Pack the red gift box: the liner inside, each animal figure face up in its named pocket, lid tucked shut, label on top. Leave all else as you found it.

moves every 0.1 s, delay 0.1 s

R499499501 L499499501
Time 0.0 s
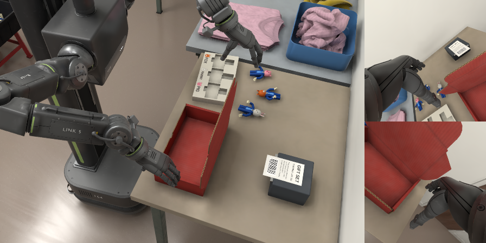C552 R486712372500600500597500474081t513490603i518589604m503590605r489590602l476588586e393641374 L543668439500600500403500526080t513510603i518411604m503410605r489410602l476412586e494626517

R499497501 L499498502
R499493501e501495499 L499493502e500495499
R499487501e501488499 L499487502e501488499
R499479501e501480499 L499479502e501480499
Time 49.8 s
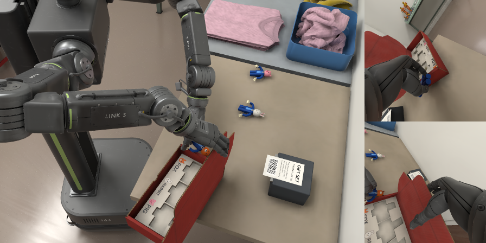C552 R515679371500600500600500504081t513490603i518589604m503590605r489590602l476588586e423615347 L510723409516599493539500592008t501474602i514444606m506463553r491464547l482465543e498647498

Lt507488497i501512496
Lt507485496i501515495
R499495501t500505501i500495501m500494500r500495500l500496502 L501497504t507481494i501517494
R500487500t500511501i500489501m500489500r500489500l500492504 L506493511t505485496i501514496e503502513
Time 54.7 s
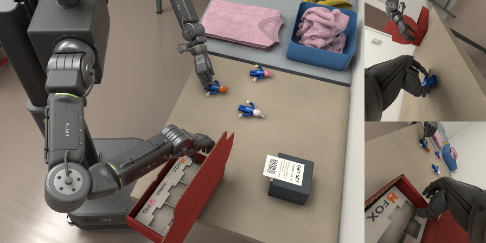C552 R516729396522597486551500586036t513515604i517564605m503564605r490565602l477566592e438671338 L525737486541589479506520598016t504479603i515439606m506462552r491464547l482465543e478664572

L506466523514518504500t506503501i499500500m499500505r500501503l501503504
L509467526516521504500m499500505r500501506l501502504
R499500500 L509470524514520504500t502501500l500500502
L506479516510514503500m500501503l500500502
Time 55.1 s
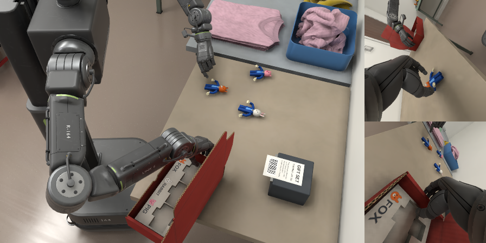C552 R516733396522597486552500586036t513515604i517564605m503564605r490565602l477566592e438673339 L526727493535593485522508597022t511485604i513437606m505463559r492466552l482467547e475660575

Lt501500500
Lr500500501
Li499500499l500500501
hold
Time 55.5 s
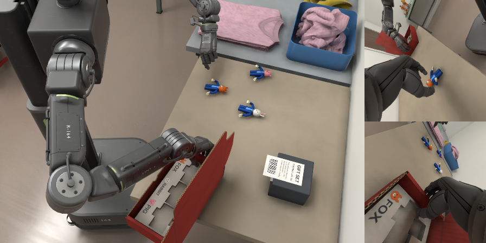C552 R516733396522597486552501586036t513515604i517564605m503564605r490565602l477566592e438673339 L528722497531595489533500594022t512485604i513437606m505464562r492466555l482467549e476657574

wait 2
Rt500502500i500498500m500497500r500497500l500499500
R499499501501501499500t500504500i500495500m500495500r500495500l500496500
Rm500495500r500495500
Rt500503500i500495500m500495500r500495500l500497500
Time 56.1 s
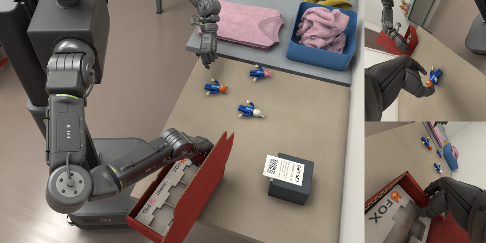C552 R516733396522597487552500585030t513518604i517561605m503560605r490561602l477563592e438673338 L528722497530595489533500594022t512485604i512437605m505464562r492466556l482467550e477657574

R499499500500500500500t500503500i500496500m500495500r500495500l500496500
Ri500496500m500495500r500495500l500496500
Rt499503500i500495500m500495500r500495500l500496500
Rt499503500i500495500m500495500r500495500l500495500
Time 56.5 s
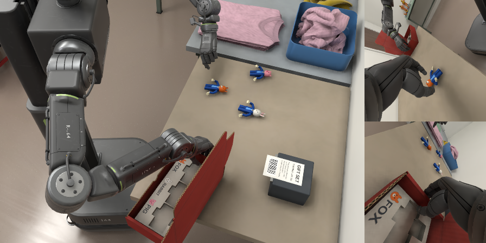C552 R516733396522597487552500585021t513521604i517556605m503554605r490555602l477559592e438673338 L528722497530595489533500594022t512485604i512437605m505464562r492466556l482467550e477657574

Rt500503500i500495500m500495500r500494500l500495500
Rt500504500i500495500m500500499r500494500l500494500
Rt500504500i500495500m500501500r500494500l500494500
R499500502t500504500i500495500m500502500r500499499l500494500
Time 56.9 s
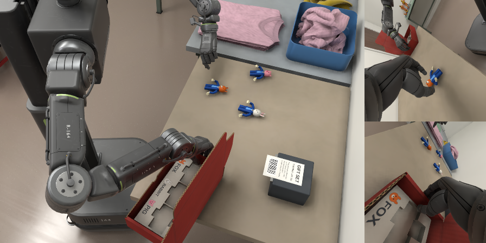C552 R516733396522597487552500585013t513525604i517549605m503551605r489549603l477552592e438673338 L528722497530595489533500594022t512485604i512437605m505464562r492466556l482467550e477657574

R499500507500499500500t500504500i500495500l500494500
R500500513t500499500i500494500l500494500
R501499517500498500500t501504499i500498499m500499500l500498500
R503499520500497500500t502510497i500497498m500497499
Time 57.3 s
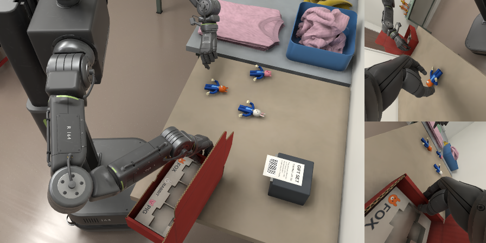C552 R516733399522597487551500586011t512525605i518545606m503552605r489548602l476545592e438675339 L527722497530595489533500594022t512485604i512437605m505464562r492466556l482467550e477657574

R503500525500497500500t502515496i500497498r500499500
R504499530500496500500t502513496i499495497
R504499534500496500500t501511497i499492497m500498500l501498499
R505499536500496499500
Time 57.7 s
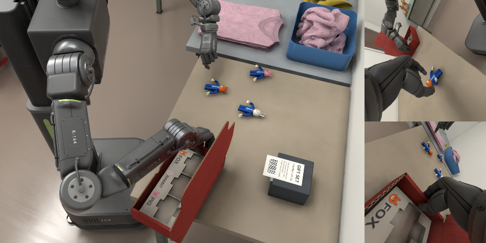C552 R518733407523597488548500588007t513529604i517547605m503549604r489548602l476546592e441684343 L528722497530595489533500594022t512485604i512437605m505464562r492466556l482467550e477657574

R505499536500496499500
R504499536500496500500
R504499536500496500500r500499500
R504499536500495500500
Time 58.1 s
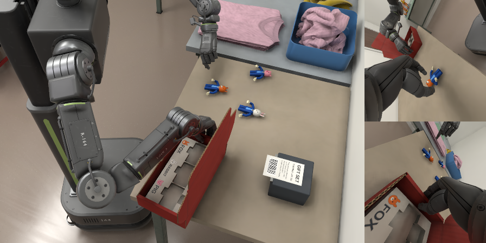C552 R519733419523597489544500590006t513528604i517546606m503548605r489547602l477544591e447694349 L528722497530595489533500594022t512485604i512437605m505464562r492466556l482467550e477657574

R504499536500495500500
R504499535500495500500l499500500
R504499535501496500500
R505499534501496499500
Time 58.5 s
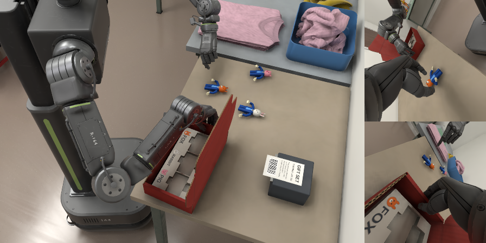C552 R521733430524597490539500592006t513528604i517546606m503548605r489547602l476544591e454702357 L528722497530595489533500594022t512485604i512437605m505464562r492466556l482467550e477657574

R504499531501496499500
R503499526
R502499522500497500500
R502499519
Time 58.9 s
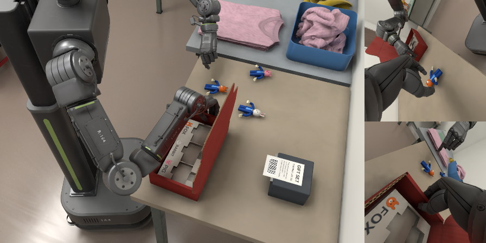C552 R523733440525597491535499594006t513529604i517546606m503548605r489547602l476544591e460706365 L528722497530595489533500594022t512485604i512437605m505464562r492466556l482467550e477657574

R501499513
R500499507500499500500
hold
hold
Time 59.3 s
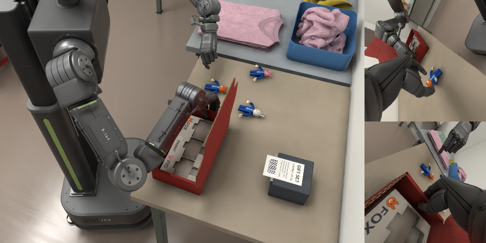C552 R523733445524597491534500594006t513529604i517547606m503548605r489547602l476544591e463708369 L528722497530595489533500594022t512485604i512437605m505464562r492466556l482467550e477657574

hold
Rt501505499i500496499
Rt500499500i500499500
Ri500501500m500501500r500501500l500501500
R499499500t500499500i500501500m500502500r500502500l500502500
Rt500498500i500502500m500503500r500503500l500503500
Rt500497500i500503500m500504500r500504500l500504500
Rt500492500i500511499m500509500r500508500l500510500
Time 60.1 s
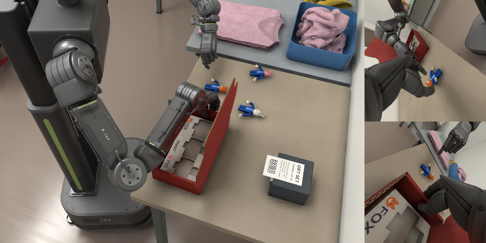C552 R523733445524597491534500594011t513526604i518549606m503550605r489549602l476547591e463708369 L528722497530595489533500594022t512485604i512437605m505464562r492466556l482467550e477657574

Rt500490500i500513499m500511500r500509500l500514501
Rt500493500m500509501r500509500l501511501
Rr500507500l500509500
Rl501505499
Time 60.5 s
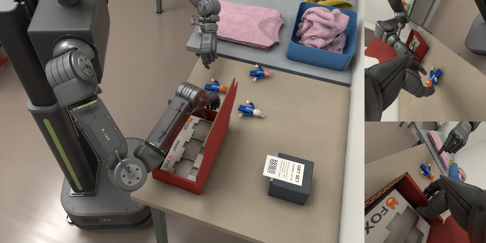C552 R523733445524597491534500594032t513517604i518562605m503562605r489560602l476560592e463708369 L528722497530595489533500594022t512485604i512437605m505464562r492466556l482467550e477657574

hold
L498504496
L496512489500498500500
L494521481500497500500
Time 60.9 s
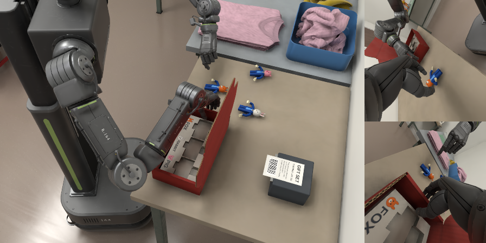C552 R523733445525597491534500594034t513516604i518562605m503562605r489563602l477564591e463708369 L527723497530595489533500594022t512485604i512437605m505464562r492466556l482467550e477657574

L493527475500496500500
R499497500 L493529474500496499500
R499493500 L494528476500496499500
R499485500e508490495 L496525481
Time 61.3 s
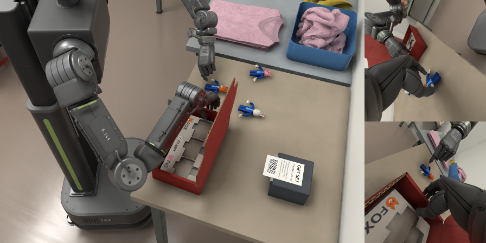C552 R523732445524597491534500594034t513516604i518562605m503562605r489563602l477564591e463708369 L526732489531595491529500596022t512485604i512437605m505464562r492466556l482467550e481660570

R499478500e514483491 L499521487500498500500
R499473499e517477489 L501518492
R499472499e517475489 L502516495
R499476500e514479492 L502512497
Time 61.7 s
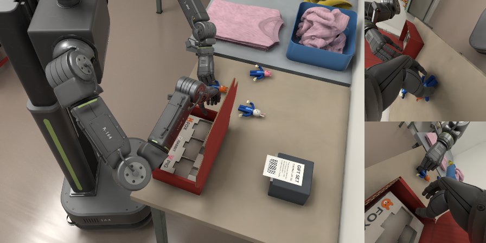C552 R523725445525597491534500594034t513516604i518562605m503562605r489563602l477564591e467703367 L526739485531595491527500596022t512485604i512437605m505464562r492466556l482467550e484663565

Re509487495
R499493500
hold
hold
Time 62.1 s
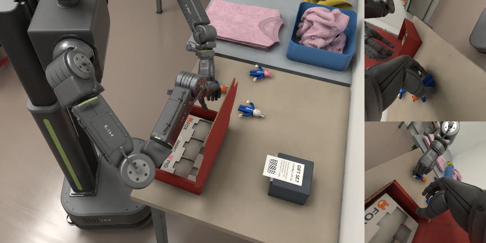C552 R523721445525597491534500594034t513516604i518562605m503562605r489563602l477564591e470698364 L526742484531595491527500596022t512485604i512437605m505464562r492466556l482467550e485665564

hold
hold
Lt500501500
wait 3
R493489490502505504500e499486488 L500500500t500495500i500504500
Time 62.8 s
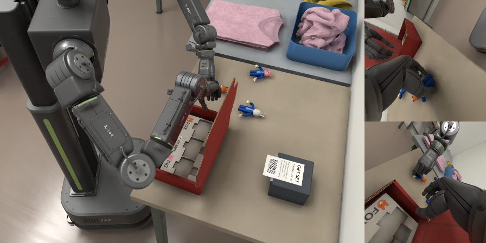C552 R523721444524597491534500594034t513516604i518562605m503562605r489563602l477564591e470698364 L526742484531595491527500596022t512485604i512437605m505464562r492466556l482467550e485665564

R486478478504510509500e496469474
R478466466506516515500e489457463 Li500504500
R472460458508519519500e481450459 Lt501496500i500504500
R470457454508521521500e472447457 Lt501496500
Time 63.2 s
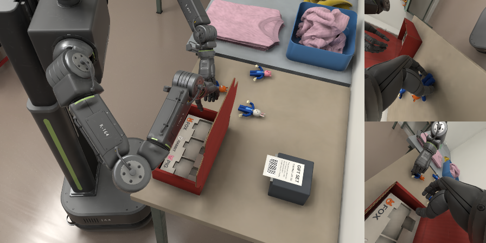C552 R518713437513599494544500590034t513516604i518562605m503562605r489563602l477564591e469690357 L527742484531595491527500596017t512482604i513440605m505464562r492466556l482467550e485665564

R469457451509521521500 Li500504500
R468464448508521521500 L500500500t501496500i500504500
R467472444507520518500 Lt501495500i500504500
R467486440504517512500 Lt501496499
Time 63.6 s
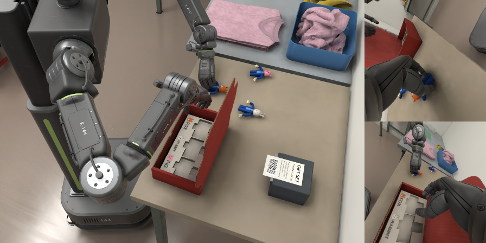C552 R508700421490599503564504577034t513516604i518562605m503562605r489563602l477564591e457673344 L527742484531595491527500596013t512479605i513443605m505464562r492466556l482467550e485665564

R468498437501513505500 L499500500t501485496i502514496m500500498r500500498l501500499
R470509437499509500500 Lt503475490i504524490m500500497l501500498
R472516437498507498500e433429506 L499498501i504524490r500500497
R473520437497507497500e445446513 L499486501t501485496i503516495m500500497l501500498
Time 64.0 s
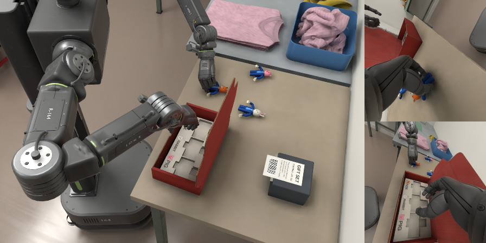C552 R497700400484599508574507567034t513516604i518562605m503562605r489563602l477564591e432648336 L527742484531595491527500596010t513477604i512444605m505464560r492466554l482467549e485665564

R473522437497507497500e451463514 L499473500t501489497i502512496r500500498l501500498
R473523436497508497500 L499461498i500512496m500500497r500500498
R472523436497507497500 L496456492r500500498l500500498
R472523437496507497500 L491456477500502500500m500500497r500500498l500500498
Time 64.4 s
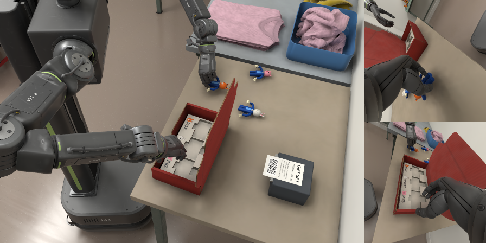C552 R489708379489599506580505560034t513516604i518562605m503562605r489563602l477564591e414633340 L527733484531595491527500596011t512478604i513444605m505464556r492466551l483467546e485661565

R473522438496507497500 L486460460500503501500t502485496i502515495r500500498
R475521443497506497500 L482466446501504502500t502482495i503517494m500499498r500500498l500499498
R478519450497505498500 L479471439501504502500t502479493i503520492r500499498
R485513467498503499500 L478476436501504501500t502477492i503522491m500499499
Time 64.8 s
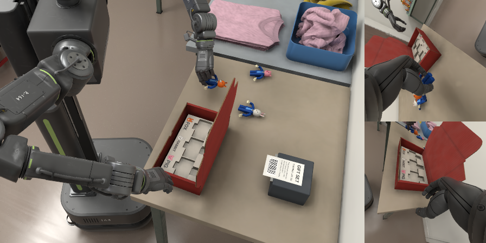C552 R481715359493600504585504553034t513516604i518562605m503562605r489563602l477564591e403633344 L522720470530595491530500595011t513477604i513445605m505463554r492467549l482467544e489652560

L478480434500504501500t503474490i504525490l500499499
L478487433500504501500t502482494i503517494m500499499r500499499
L479493434500504502500t502480493i504519493
R499499501 L483500443500504502500t502477492i504522491l500499500
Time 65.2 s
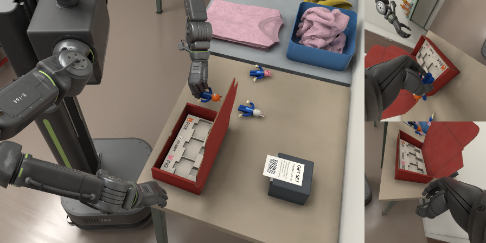C552 R478718353493600503586504552034t513516604i518562605m503562605r489563602l477564591e400635344 L516714448528596491534499594011t513477604i513445605m505462553r492465548l482465543e496645542

L487505455t503474490i504525489r499499499
L492506473t504473489i502526488
hold
L497501497t504476491i504523491r500499500
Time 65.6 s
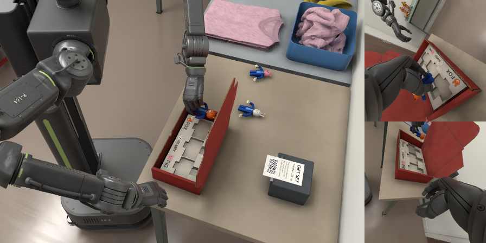C552 R478718352493600503586504552034t513516604i518562605m503562605r489563602l477564591e400634344 L512716433526596491537499593011t512477604i513445605m505462552r491464547l482465543e500645527

Lt502485496i502515496
Lt502489497i501511497
hold
hold
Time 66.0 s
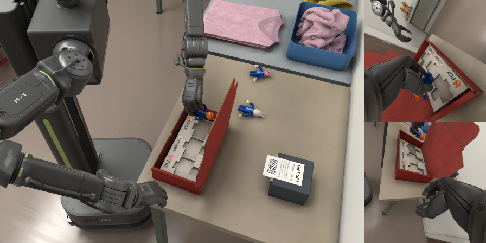C552 R478718353493600503586504552034t513516604i518562605m503562605r489563602l477564591e400634344 L511716433526596490537500593012t513478604i513444605m505462552r491464547l482465543e500645526

hold
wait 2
L500499502
hold
hold
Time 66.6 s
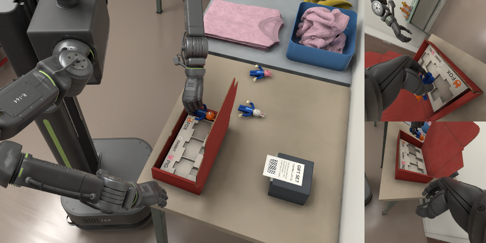C552 R478718353493600503586504552034t513516604i518562605m503562605r489563602l477564591e400635344 L511716433526596490537500593012t513478604i513444605m505462552r491464547l482465543e500645526

hold
hold
L502514500500501500500
L505529499500501501500
L508543497500501502500
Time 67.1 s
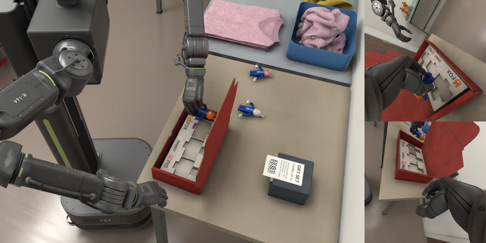C552 R478718353493600503586504552034t513516604i518562605m503562605r489563602l477564591e400635344 L512717433526596490537500593012t513478604i513444605m505462552r491464547l482465543e500646526

L508546497t500487497i501514496
L506539498500500501500t500484495i502517494
L503529499t501481494i503519493
L500521500t502478492i504521491
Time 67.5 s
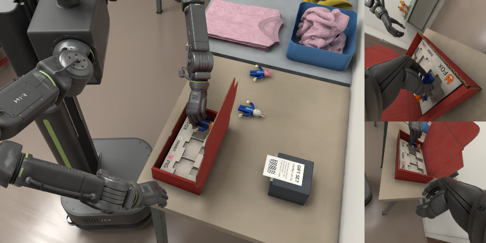C552 R478718353493600503586504552034t513516604i518562605m503562605r489563602l477564591e400635344 L515731432523597490538500593012t513478604i512445605m505462552r491464547l482465543e501658523

L500516501t502480494i503519493
L499510501t501488497i501511497
hold
hold
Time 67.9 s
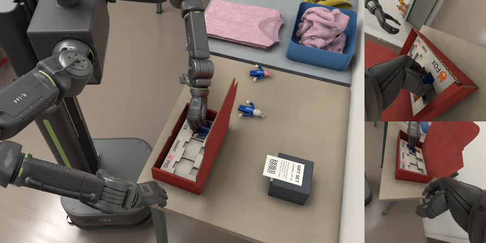C552 R478718353493600503586504552034t513516604i518562605m503562605r489563602l477564591e400634344 L515738432523597490538500593012t512478604i513445605m505462552r491464547l482465543e501663522

hold
L499499502
L500499503
L501499504
L501499505
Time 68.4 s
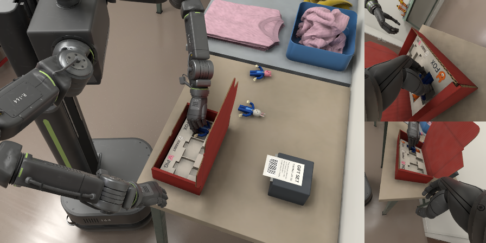C552 R478718353493600503586504552034t513516604i518562605m503562605r489563602l477564591e400635344 L515738432524597490538500593012t512478604i513445605m505462552r491464547l482465543e501663522

hold
hold
hold
hold
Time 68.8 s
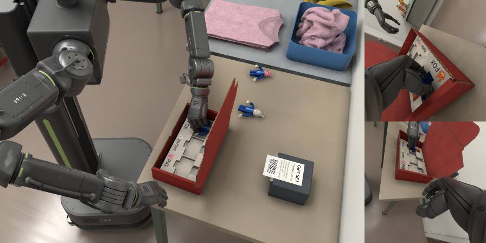C552 R478718353493600503586504552034t513516604i518562605m503562605r489563602l477564591e400635344 L515738433524597490538500593012t512478604i513444605m505462552r491464547l482465543e501663523

Lt501494499i501506499
Lt500499500i500501500
Lt500501500i500499500
Lt500501500i500499500
Lt500502500i500498500
Lt500503500i500497500
Lt500505500i500494500m500501504r500502502l500502502
